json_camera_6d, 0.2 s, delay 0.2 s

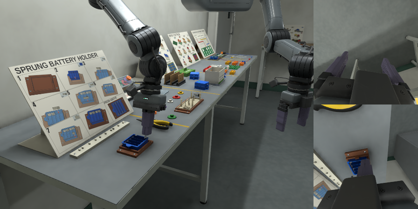R -32 85 789, -9 98 15, 88 15 -45, 0. L 475 70 859, 1 94 34, -92 14 -37, 94. Base. Camera 400, -1 -94 -34
{"right": {"position": [-0.032, 0.085, 0.789], "rotation": [0.466, -0.087, 0.881, 0.880, 0.151, -0.450], "gripper": 0.000}, "left": {"position": [0.475, 0.070, 0.859], "rotation": [0.396, 0.309, -0.865, -0.918, 0.142, -0.369], "gripper": 0.094}, "base": [0.000, 0.000, 0.000]}

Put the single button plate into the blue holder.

{"right": {"position": [-0.029, 0.090, 0.791], "rotation": [0.466, -0.087, 0.881, 0.880, 0.152, -0.450], "gripper": 0.000}, "left": {"position": [0.475, 0.070, 0.859], "rotation": [0.396, 0.310, -0.865, -0.918, 0.142, -0.369], "gripper": 0.094}, "base": [0.000, 0.000, 0.000]}
